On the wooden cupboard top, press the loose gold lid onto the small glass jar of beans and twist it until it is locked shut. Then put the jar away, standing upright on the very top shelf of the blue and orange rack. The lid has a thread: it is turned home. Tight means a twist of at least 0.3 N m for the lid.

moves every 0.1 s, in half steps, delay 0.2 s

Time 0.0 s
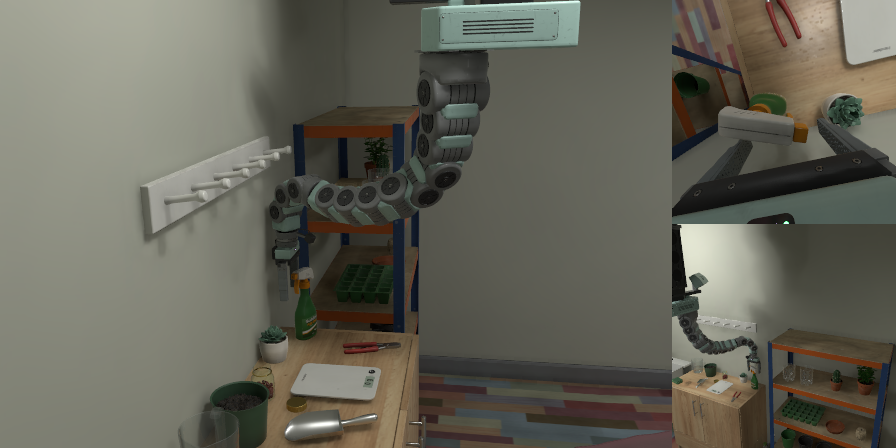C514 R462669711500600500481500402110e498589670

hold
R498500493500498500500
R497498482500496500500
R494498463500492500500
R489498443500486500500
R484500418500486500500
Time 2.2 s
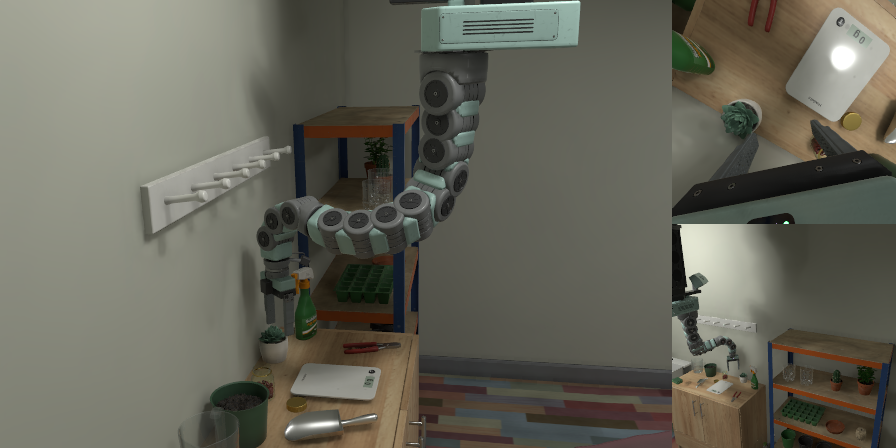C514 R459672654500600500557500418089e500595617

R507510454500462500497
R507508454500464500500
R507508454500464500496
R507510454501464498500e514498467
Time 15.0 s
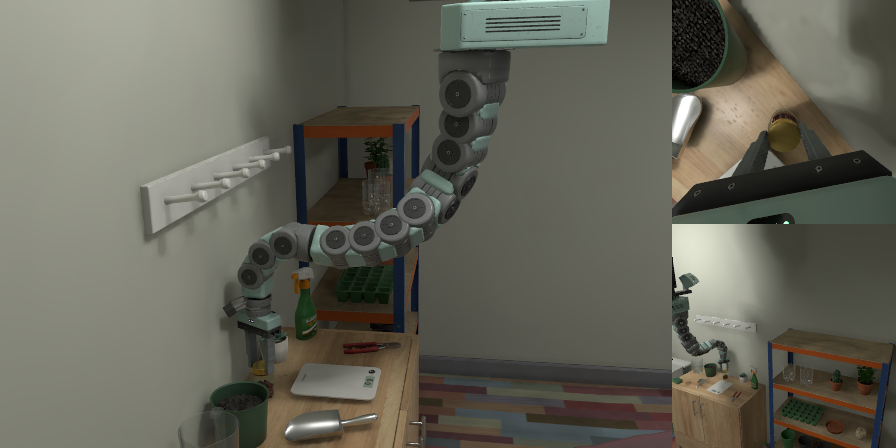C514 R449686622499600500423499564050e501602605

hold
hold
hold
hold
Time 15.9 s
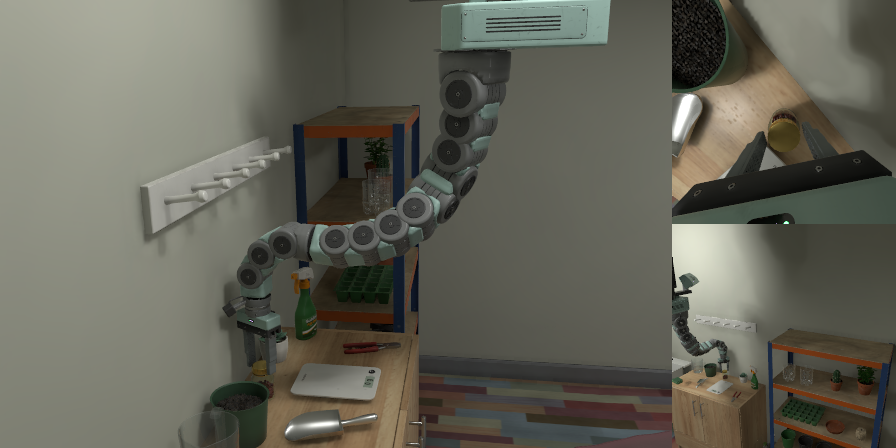C514 R449685622500600500422500562061e501601606

R500492500500462500500
R498498501500442500480e497494497
R498500501500420500500
R500500500500408500500
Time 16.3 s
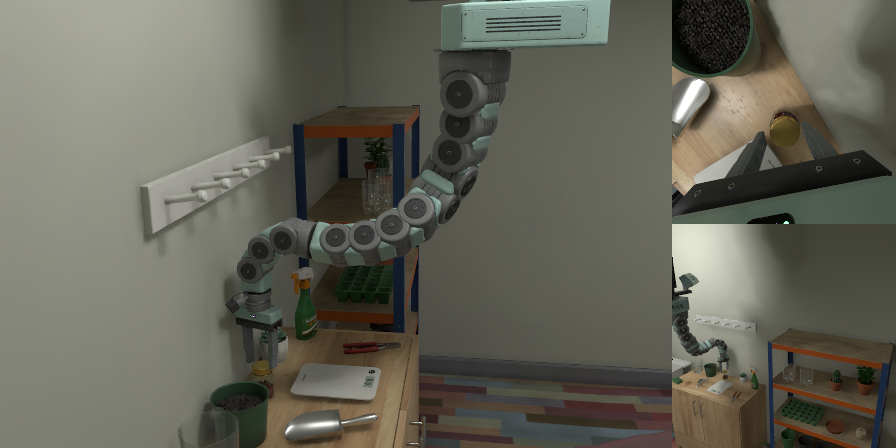C514 R450683622500600499411500546061e501600605

R500498500499402502500
R500500500500400500500
R500500500500400500500e498494499
R498500501500400500500
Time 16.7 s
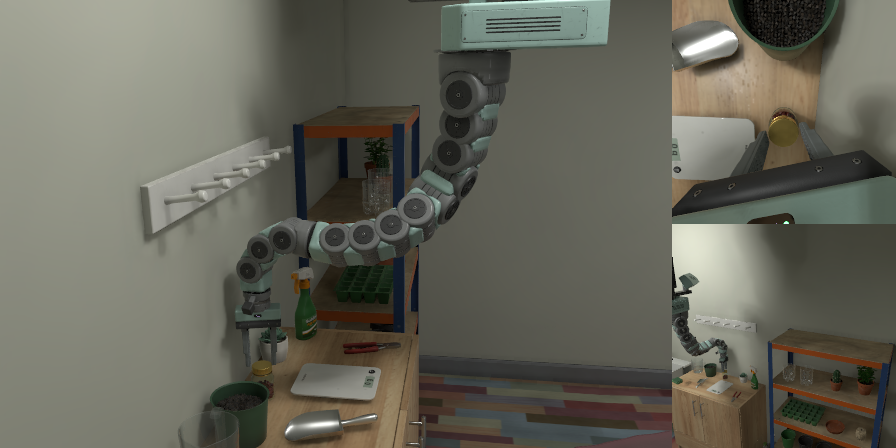C514 R449682622500600500400500492053e501600605

R500500500500400500500
R500500500500400500500
R501500498500402500500
R500500500500402500500
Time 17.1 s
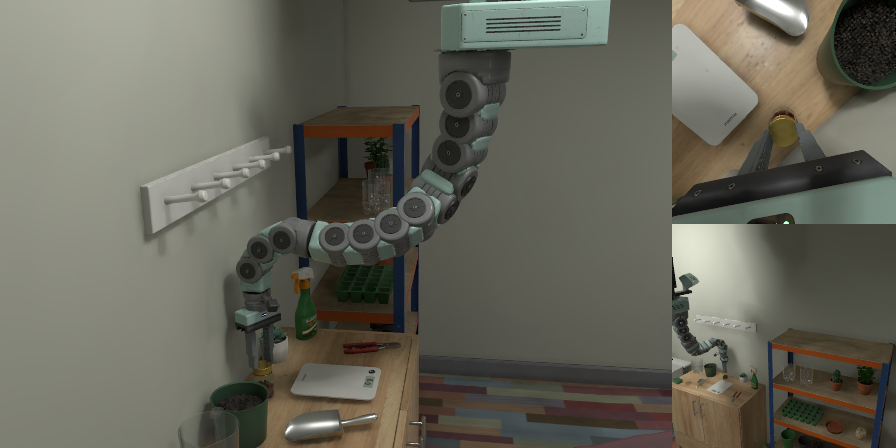C514 R449682622500600500439500421041e500600605

R500500500500400500500
R499502502500400500500
R501502498500400500500
R500500500500400500500e501498496
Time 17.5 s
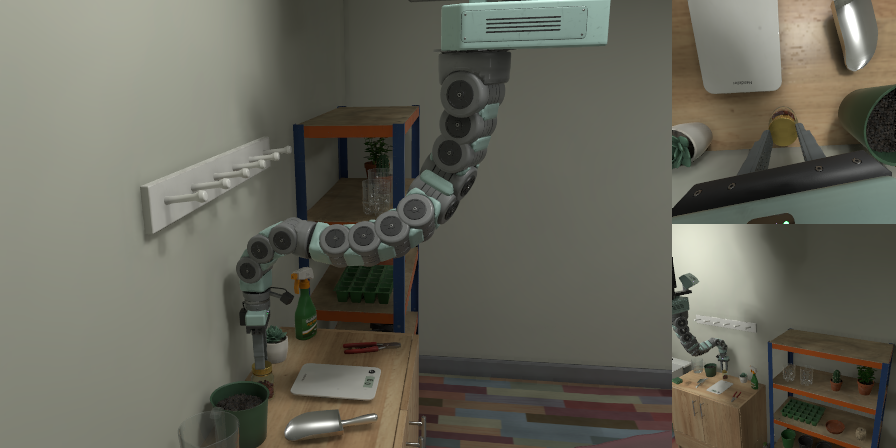C514 R449682622501600500508500400041e500600605

R501500498500400500500
R500500500500400500500
R500500500500400500500
R502502501500402500500
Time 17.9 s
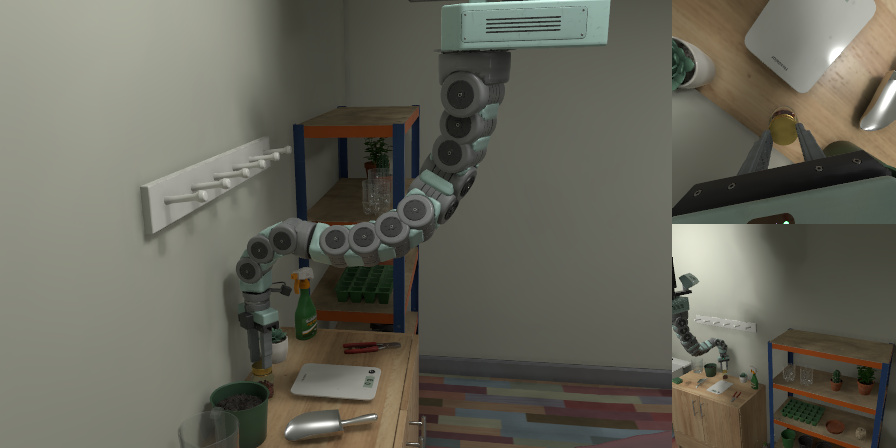C514 R449682622500600500573500432041e501601605

R502502501500414500500
R501502498500430500500e501498496
R500502500500460500500
R502506499500486500500
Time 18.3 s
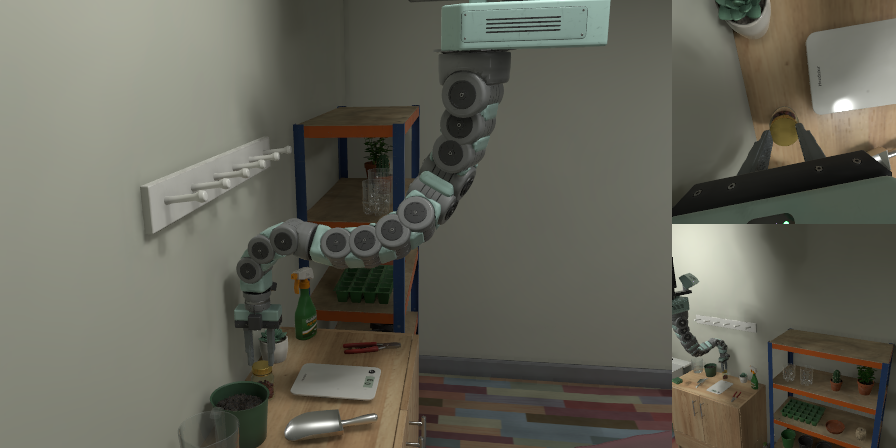C514 R449683622500600500600500495041e501602605

R502510501
R504512499500504500500
R506516500500516500500
R506518500500532500500
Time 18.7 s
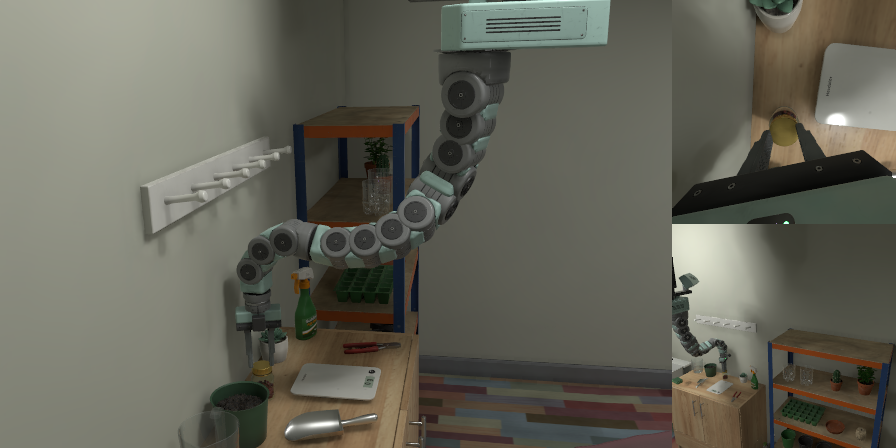C514 R449683622500600500599500514041e501602605

R508520500500556500500
R509522498500576500500
R511524499500592500500
R511524497500604500500
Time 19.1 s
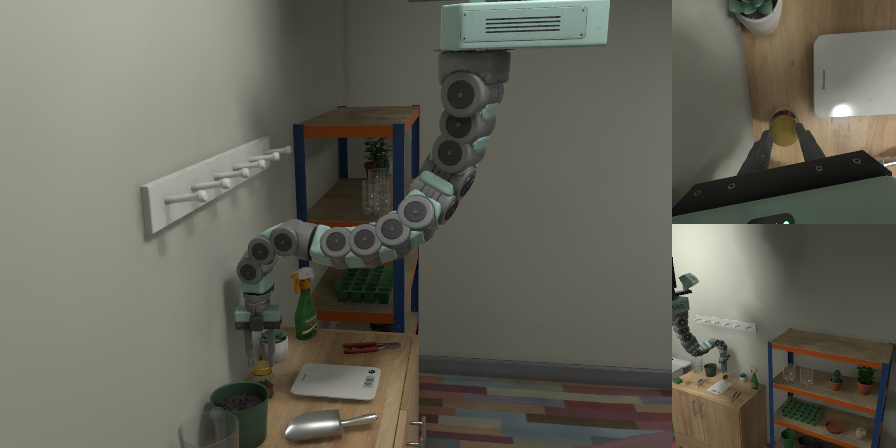C514 R449683622500600500600500491041e501602605

R511526497500610500500
R509528496500610500500
R511530499500610500500
R511530499500612500500
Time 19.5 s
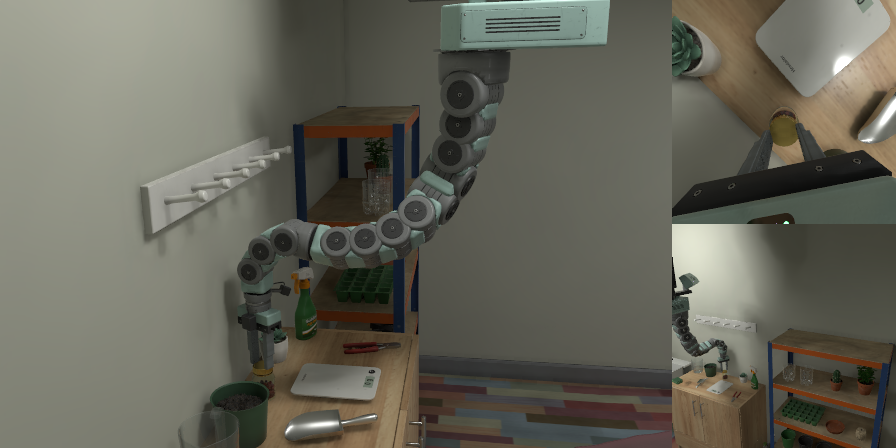C514 R450683622500600500570500428041e502602604

R513532499500612500500
R506502500500502500500
hold
hold
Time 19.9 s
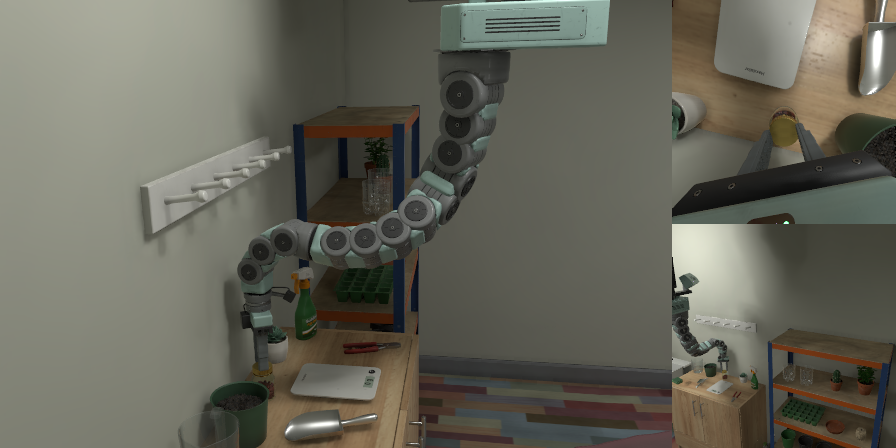C514 R450683622500600500529500404041e502602604

hold
hold
R502500499
R502498499499502498540
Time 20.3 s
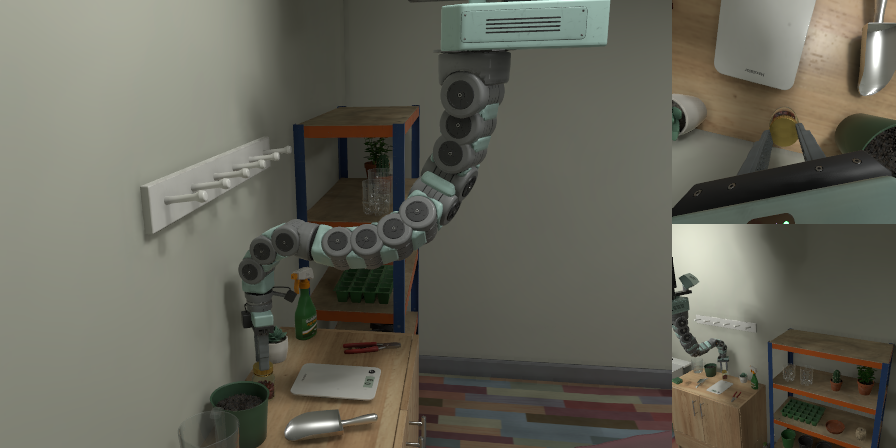C514 R450683622499600500529500404041e502602604

R498498499496504505540
R494496500496508515540
R497500497495512526540
R492498498493516531540
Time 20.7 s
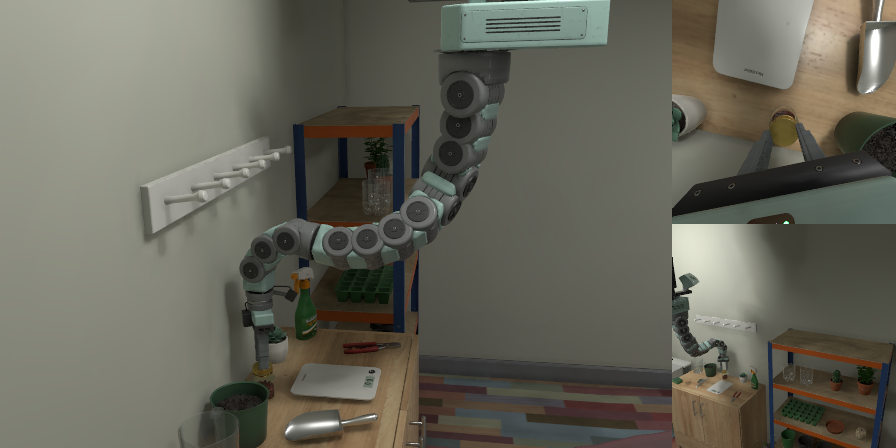C514 R450682622497600499527500404041e503602604

R494498500493518533539
R493500502494516536500
R494504500496516536500
R492512500498516537500
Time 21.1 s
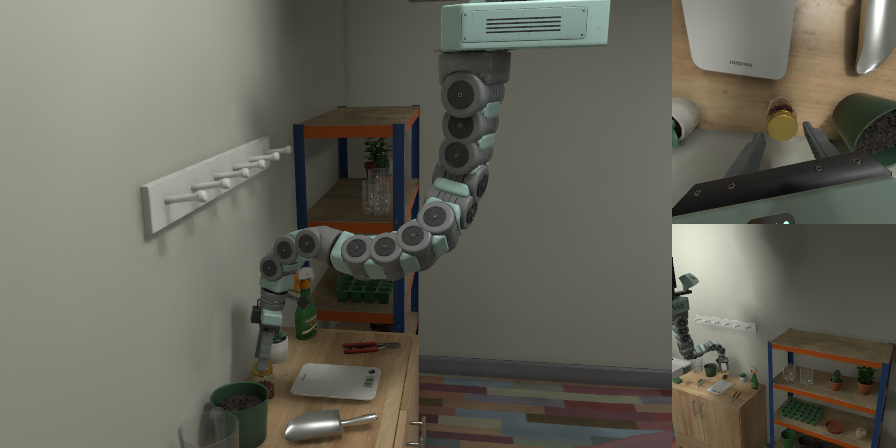C514 R448682622474596495516499401068e513606598

R491524502498516537500
R491534504499516539500
R491540502499514539500
R491540502501514540500
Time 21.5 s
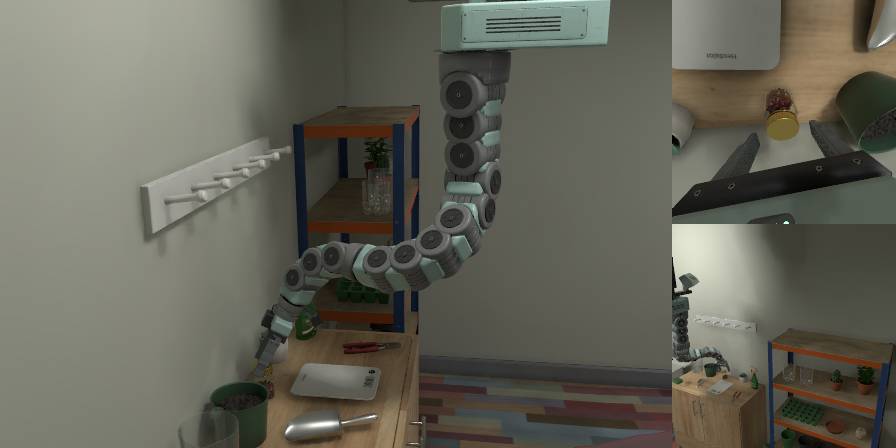C514 R447685622449586497505499400085e526611592

R491540502503514540500
R494540498502514538500
R499534502502514530500
R501528502502510521500
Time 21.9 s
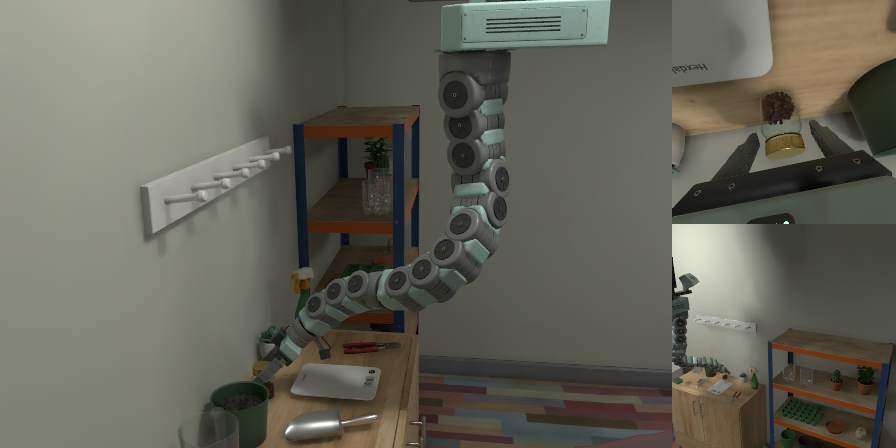C514 R444694622427568504495500400085e539622589

R501516502502506513500
hold
hold
R498498501500500500460
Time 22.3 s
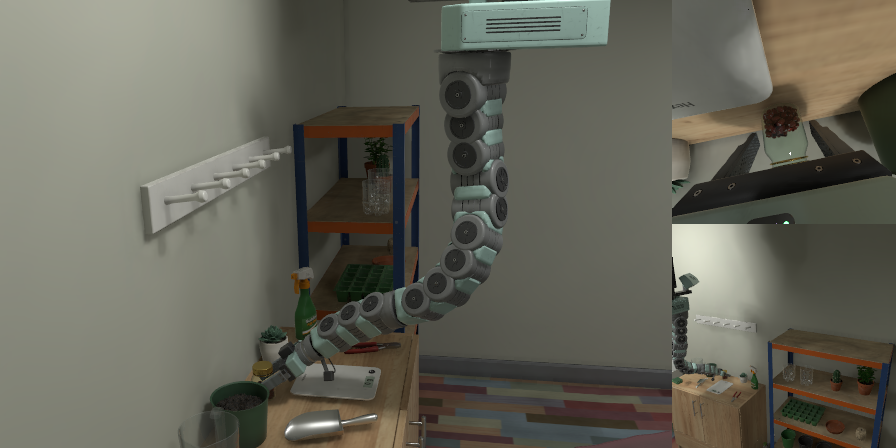C514 R445698623419558509489500401085e549632593

R499500502500500500460
R500500500500500500460
hold
hold
R499500502500500500460
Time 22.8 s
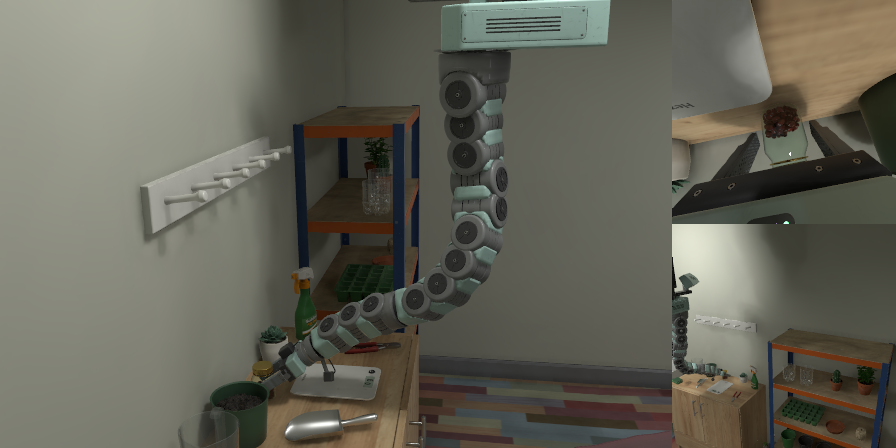C514 R445698623419558509488500401085e549632593

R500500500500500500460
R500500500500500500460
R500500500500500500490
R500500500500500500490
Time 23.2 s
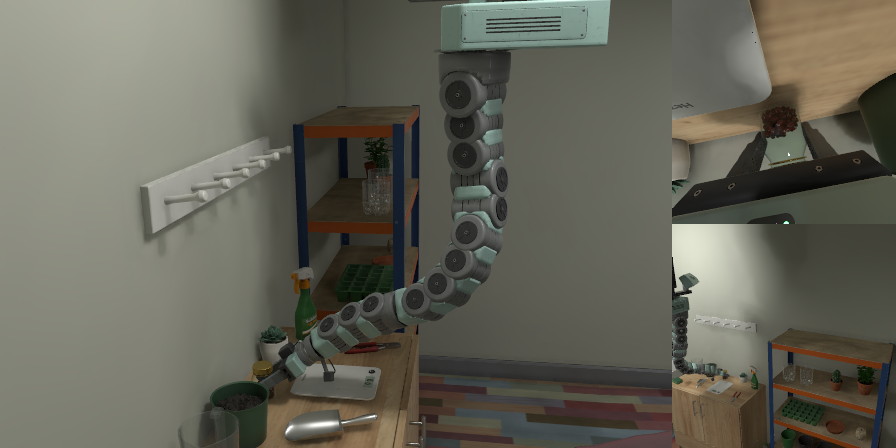C514 R445698623419558509488500401060e549632593

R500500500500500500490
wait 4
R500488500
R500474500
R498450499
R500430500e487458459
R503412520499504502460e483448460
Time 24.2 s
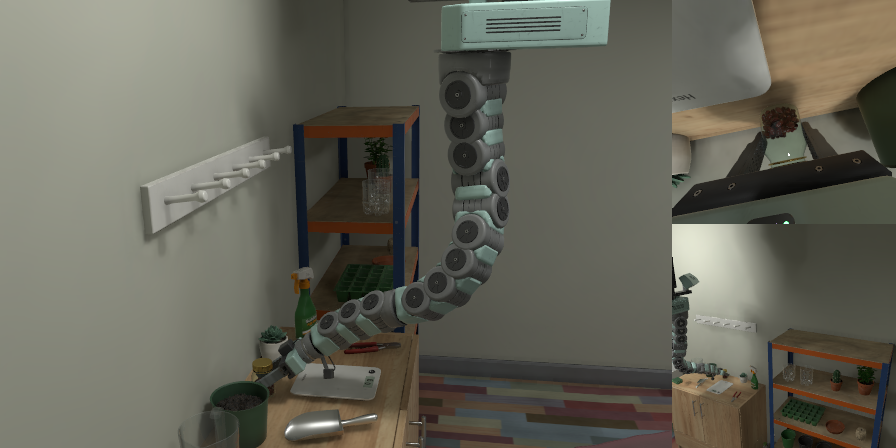C514 R445696623419558509488500401060e549630591

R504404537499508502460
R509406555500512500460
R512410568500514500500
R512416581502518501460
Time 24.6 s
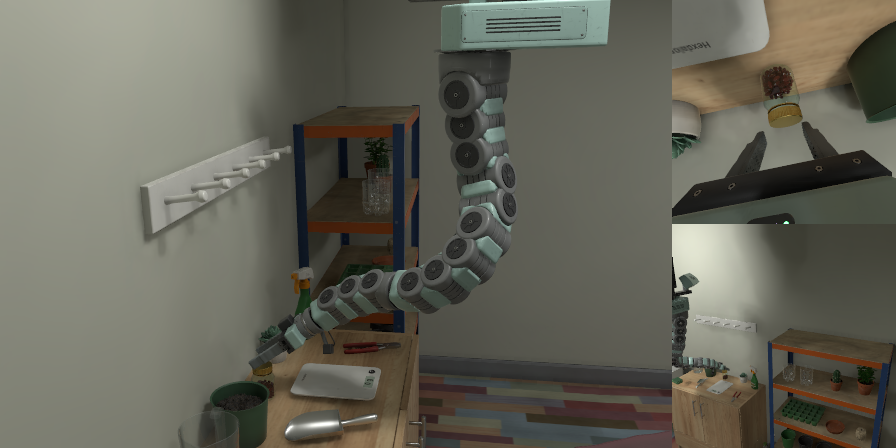C514 R445678627419558511486499401061e545620583

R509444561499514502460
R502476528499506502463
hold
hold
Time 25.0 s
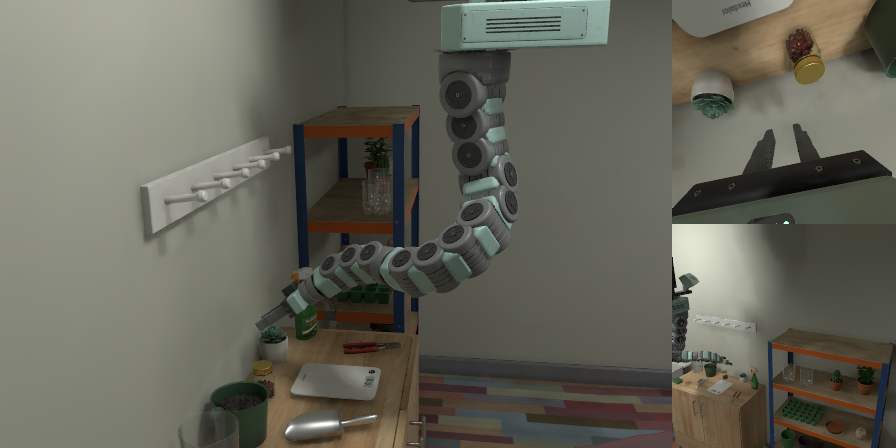C514 R448662641421558520475499403028e540610583

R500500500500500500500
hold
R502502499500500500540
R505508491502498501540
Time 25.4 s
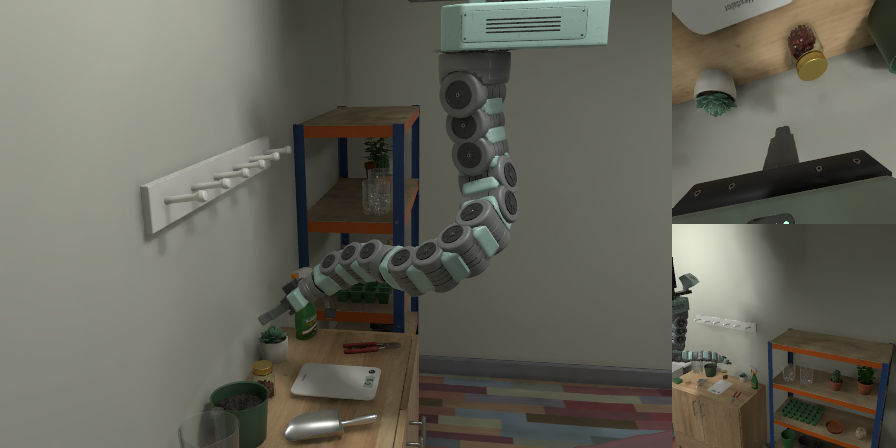C514 R448661642421558520474499403000e540609583

R507516481502496501540
R510524472500496500540
R511530468500496500540
R512532466500494500540
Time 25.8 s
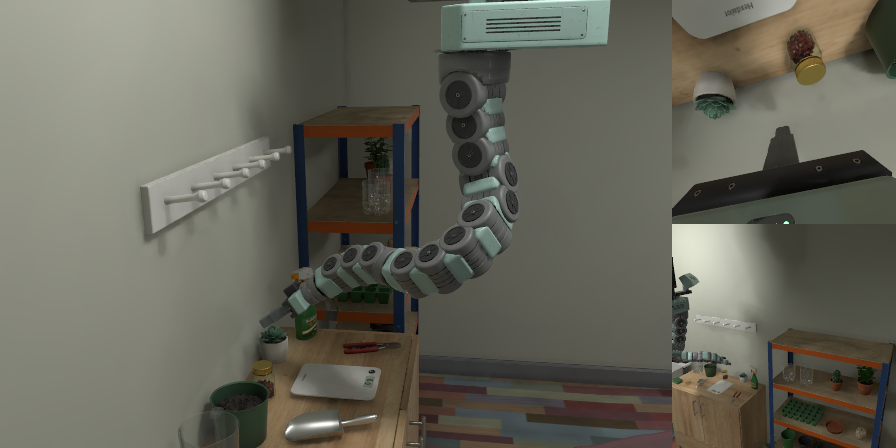C514 R449663640421558520475500403000e542611582

R512534466500492500540
R510536465500494500540
R507536467500494500540
R504536470500494500540
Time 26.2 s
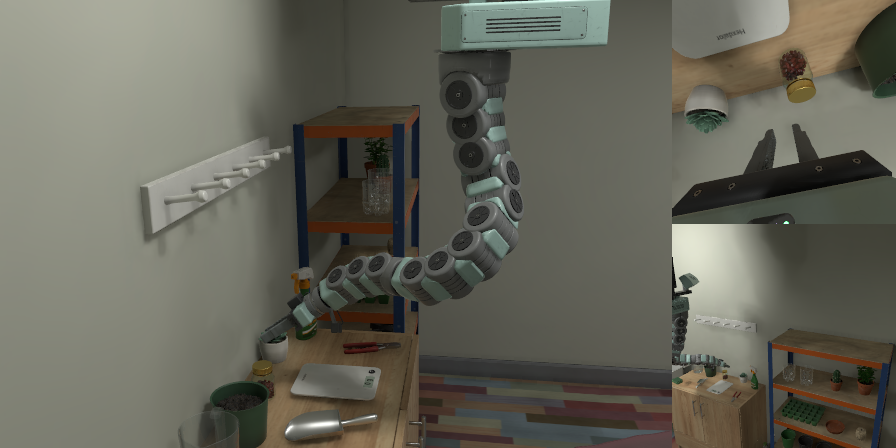C514 R451669634420558517479500402030e548615581

R501538475500494500538
R496542476500494500500
R493542479500494500500
R489540488500496500500
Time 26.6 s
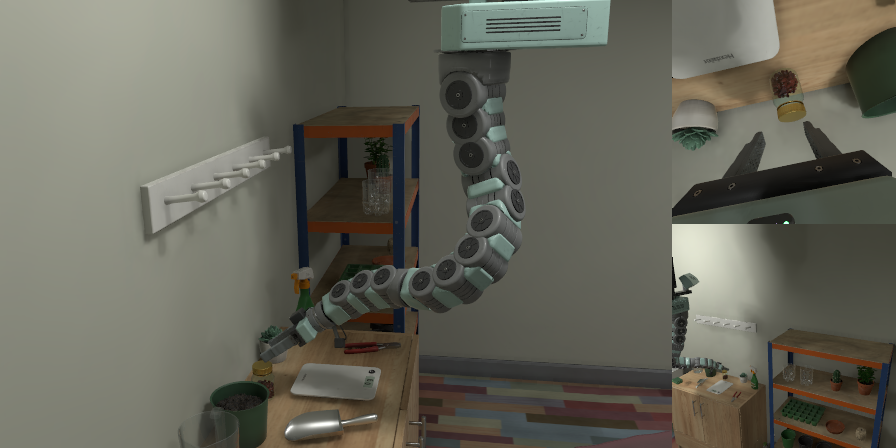C514 R452678626419557513484500401070e552621581

R485542494500496500500e492522521
R480540496e485520523
R477540500e484520527
R477540502
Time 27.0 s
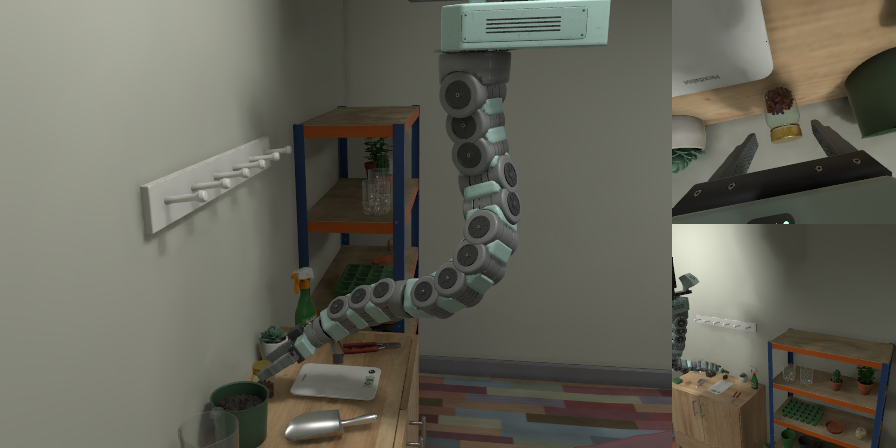C514 R450687623419557510488500401090e553626585

R479536502
R482526503
R490518499
hold
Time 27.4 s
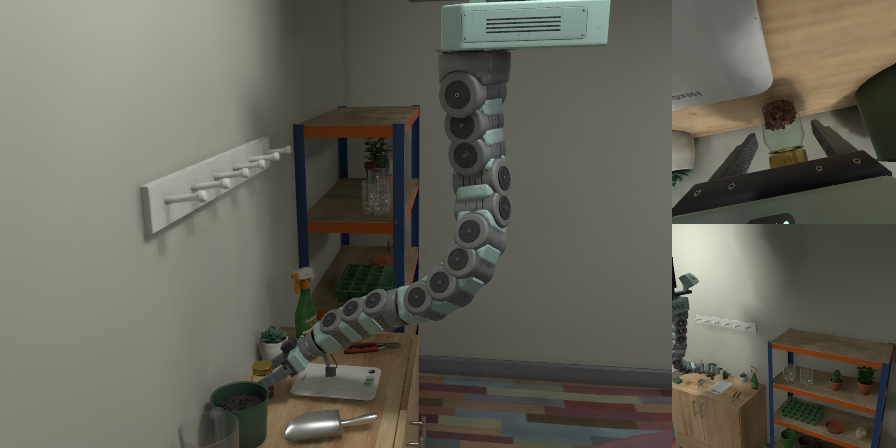C514 R445695624418557510488500401090e550631592

R499500502
R499498502500500500460
R499500502500500500460
R499500502500500500460
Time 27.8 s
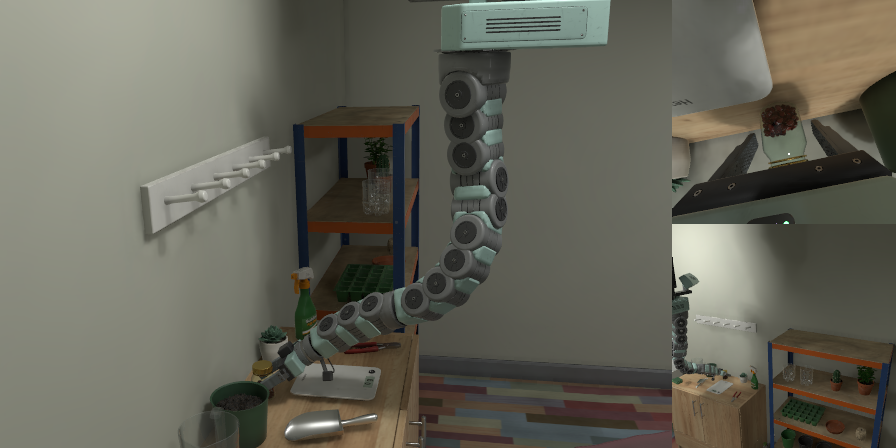C514 R444698623419557510488500401090e549632593

hold
hold
R500500500500500500460
R500500500500500500460
R500498500500500500460
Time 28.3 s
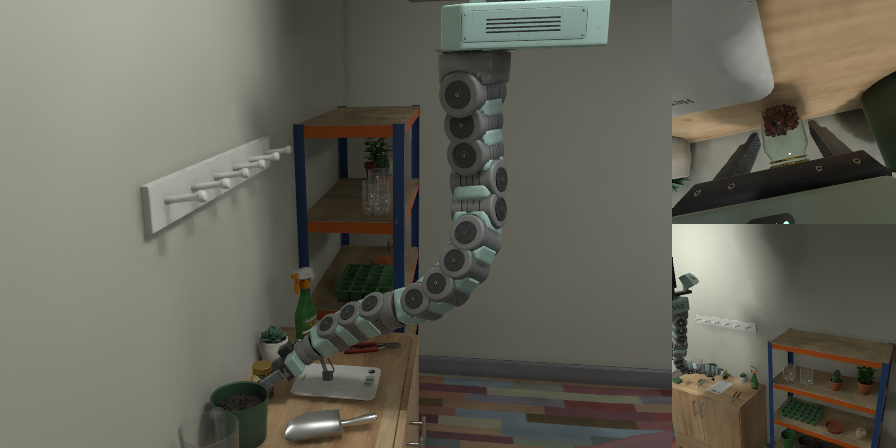C514 R444698624419557510488500401082e549632594

R500498500500500500460
R500498500500500500490
R500500500500500500490
R500500500500500500490
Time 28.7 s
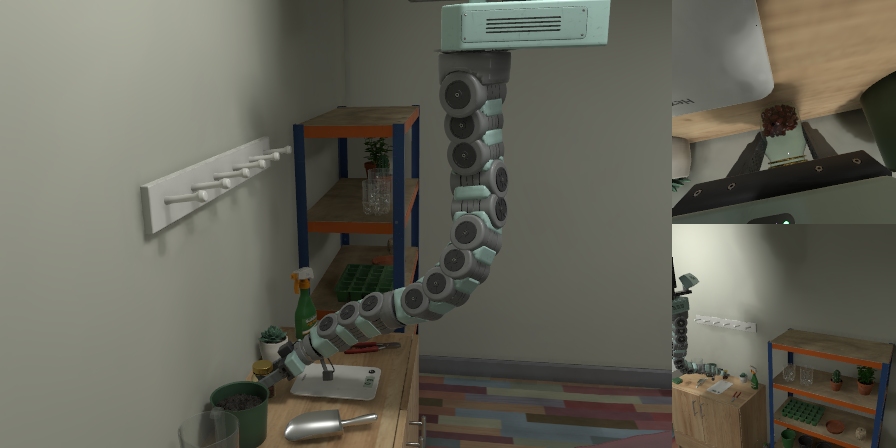C514 R444698624419557510488500401060e549632594

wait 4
R498488499
R498472499
R500450500
R501430502
R503410518500504500500
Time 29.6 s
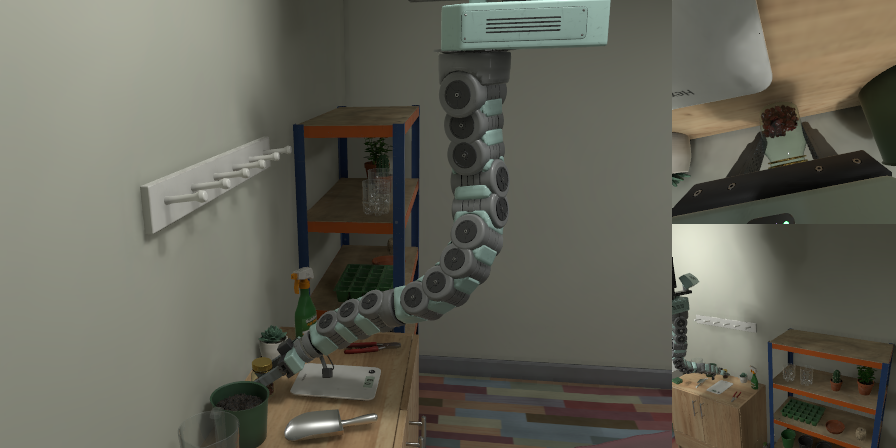C514 R444695624419557510488500401060e548630592

R504400537501508502500e477440464
R508404552499512502500e474440476
R512410566500514500500
R513414579502518501500
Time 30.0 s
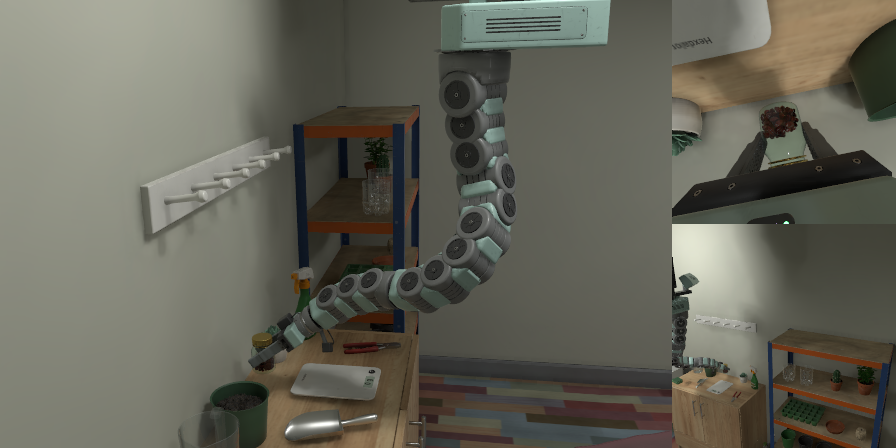C514 R445677627419558512485500401060e545619584

R512422582502518501500
R512426587501518502500e479472521
R516428590499520502500e482480528
R518432590500520500500e486490535
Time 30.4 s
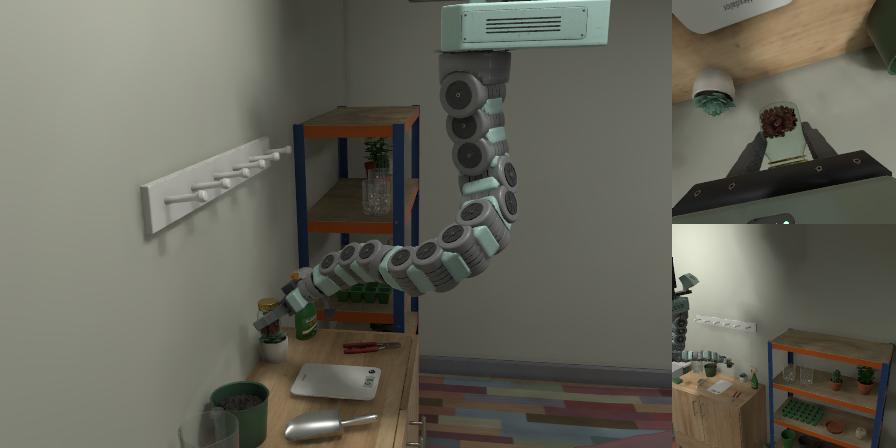C514 R448659643421558522474500404060e539608583

R517432592500520500500e479486538
R517434594500520500500e469476537
R520436595502520501500e464472538
R524440596502520501500e465472542
